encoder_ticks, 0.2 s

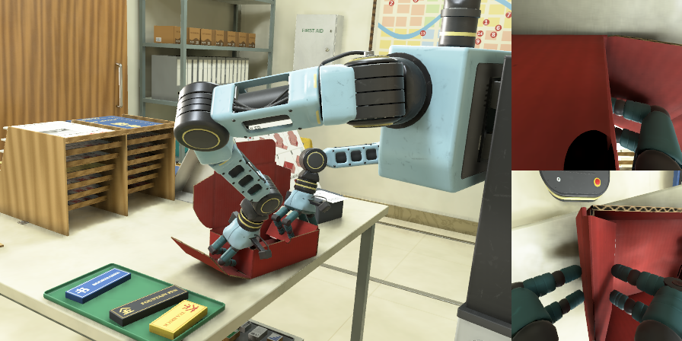R joints 44 33 -69 88 64 -69 -40, 464 -80 25, 2 30 -96, 4 95 30, 33, tips 19 -24 111, 19 24 112, -19 23 110, -19 -23 110. L joints 80 32 -126 103 32 -53 10, 481 131 16, 48 -2 -88, 4 100 0, 0, tips 19 6 107, 19 -6 107, -19 -6 107, -19 7 107. Torso joints 772. Base. Camera -336 911 516, 67 -70 -23, -72 -70 5
2552,2418,1268,3046,2772,1264,1595,33,19,-24,111,19,24,112,-19,23,110,-19,-23,110,2957,2417,617,3218,2414,1449,2166,0,19,6,107,19,-6,107,-19,-6,107,-19,7,107,772,0,0,2048

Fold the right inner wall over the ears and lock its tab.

2576,2391,1241,3033,2731,1214,1635,24,19,-20,107,19,18,107,-19,17,106,-19,-18,107,2955,2418,617,3220,2406,1447,2171,0,18,-4,100,19,9,94,-19,9,90,-19,-8,95,772,0,0,2048
